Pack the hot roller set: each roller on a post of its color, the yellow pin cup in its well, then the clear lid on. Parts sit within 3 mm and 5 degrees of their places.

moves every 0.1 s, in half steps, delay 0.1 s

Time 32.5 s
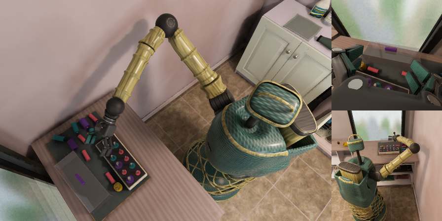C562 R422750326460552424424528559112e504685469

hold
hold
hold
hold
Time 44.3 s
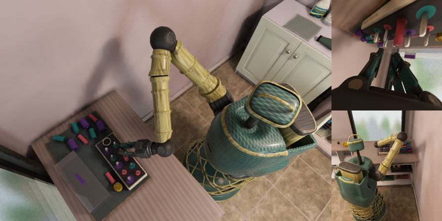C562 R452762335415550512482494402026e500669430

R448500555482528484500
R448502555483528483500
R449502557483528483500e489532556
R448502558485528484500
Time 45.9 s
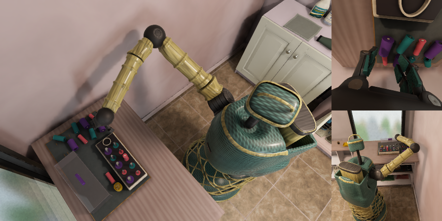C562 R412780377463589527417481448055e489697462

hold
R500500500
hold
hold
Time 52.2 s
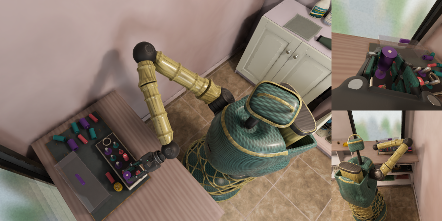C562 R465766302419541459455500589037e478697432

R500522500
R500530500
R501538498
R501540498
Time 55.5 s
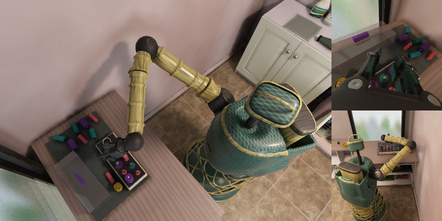C562 R422762332431573503517511598035e480701447

R426508553498530480500
R427518551498532480500
R426534553498532480500e480532493
R426546553498532480500
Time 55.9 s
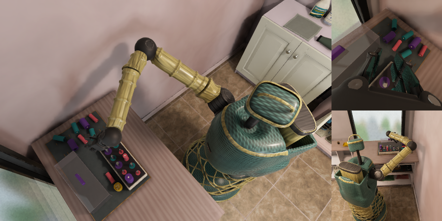C562 R408765342444582516538508592035e477706446

R428556554497532479500
R432558549497530482500
R444556541499524486500
R458552530499518489500
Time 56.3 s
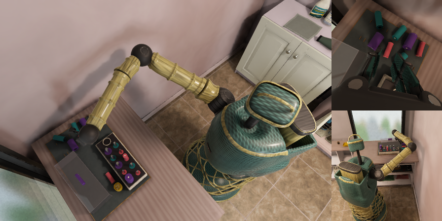C562 R392777353462589525559502581035e472714442

R476538516500510494500
R490524505
R500510500
R501502498500500500500
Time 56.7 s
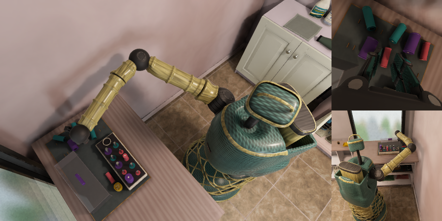C562 R387785356468591527564500577035e470718441

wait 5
R501498498
hold
hold
hold
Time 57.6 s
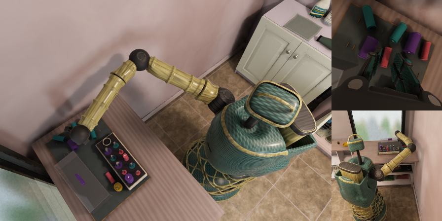C562 R388785356468591527564500577035e470718441

R502508501
R502518501
R499528502
R500532500
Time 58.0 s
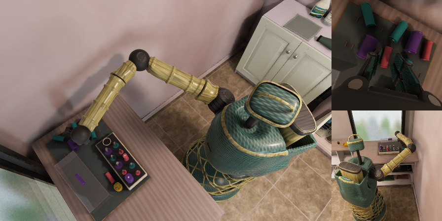C562 R388789356468591527564500577035e469719441

R500528500
R500520500
R501510498
hold
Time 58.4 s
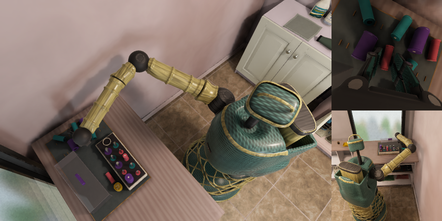C562 R387793356468591527564500577035e469721441

hold
R501498498500500500480
R500500500
hold
hold
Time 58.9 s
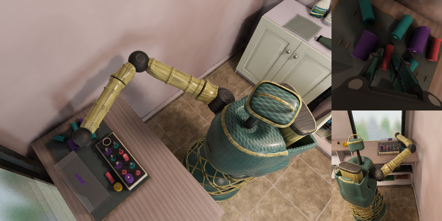C562 R388793356468591527564500577022e469721441

hold
R501500498500500500492
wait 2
R504492498500502500500
R508482497498504499500
R520464488495512496500e503492500
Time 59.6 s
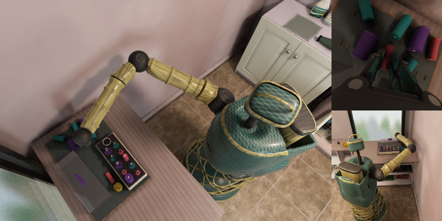C562 R388792356469591527565500576022e469720441

R535452480491518495500
R549442471488524492500
R558434466485530490500
R562430464482532490500
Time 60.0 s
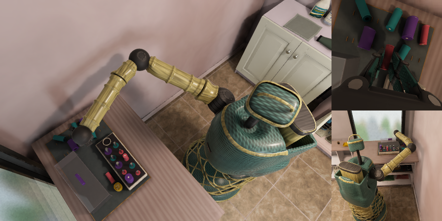C562 R398780351478595523578503563022e470716441

R562428464482532490500
R564430465479530490500
R562436464478530492500
R564444465478528492500
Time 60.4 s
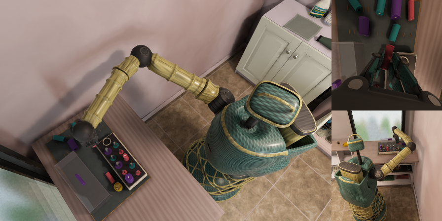C562 R412765343488598513590506543022e474710443

R564454465477528491500e510494522
R561470465474528494500e509504529
R560484467473526495500
R563492467473524495500
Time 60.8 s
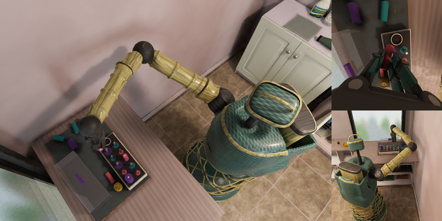C562 R426758336493600496597507522022e476709448

R563496467471524494500
R559500468470524495500
R554500470469522497500
R556500469467520498500
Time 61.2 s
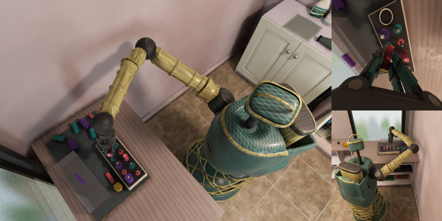C562 R439758329494597476600507503022e479711457

R554500470469518500500e523496544
R544500477474514499500e542450531
R530498483480510502500e556416514
R523496488483508501500e560410504
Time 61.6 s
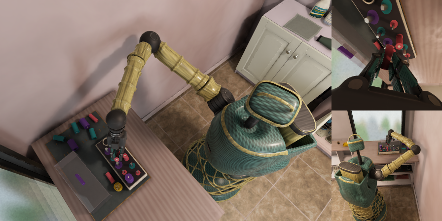C562 R449758324490591459599506491022e487702463

R522498490484508500500e558416500
R526498488483508501500e562416495
R533498483476510503500e572410490
R539496478473512504500e577408487
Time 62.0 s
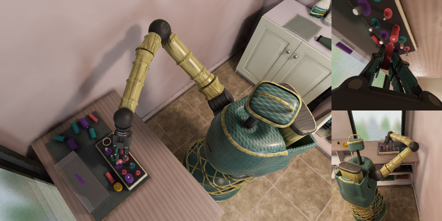C562 R454758321487584447598505483022e501683462

R541496480469512505500e575418483
R541500480466510505500e571428482
R540498481464510506500e560444483
R540498481464508506500e547454479
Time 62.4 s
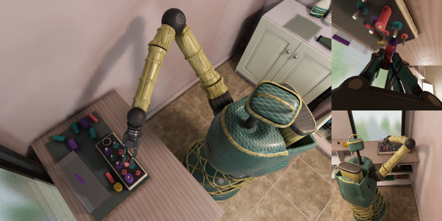C562 R463757317479567429596503474022e516667458

R538504480465506507500
R533512483467506508500
R526524488474504506500
R519528493480502504500e476510488
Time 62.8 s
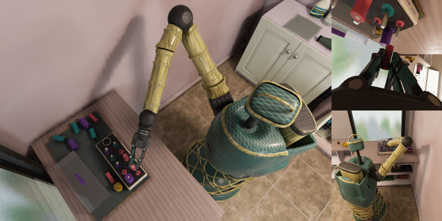C562 R471760314472547416595501469022e519662453

R510528495489502504500e474516494
R503522497e482510493
R501510498e493504496
Re498500499
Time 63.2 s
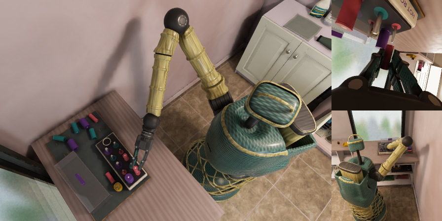C562 R472764313471543414595501468022e515664452

hold
R500500500498500499500
hold
hold
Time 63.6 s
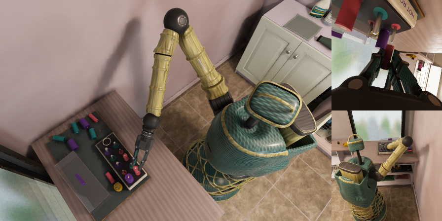C562 R472764313471542414595500468022e515665453

R502504501
R503508503
R503512503
R502516501
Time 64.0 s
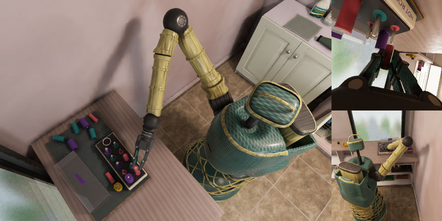C562 R472766314471542414595500468022e514665452

R500524500e486504488
R500530500e482506482
R501536498e477510481
R501538498e474512481
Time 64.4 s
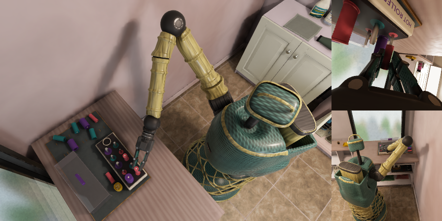C562 R472772314471542414595500468022e510667449

R500534500e477510483
R500526500e485508487
R500516500e489506491
R500508500e494502495
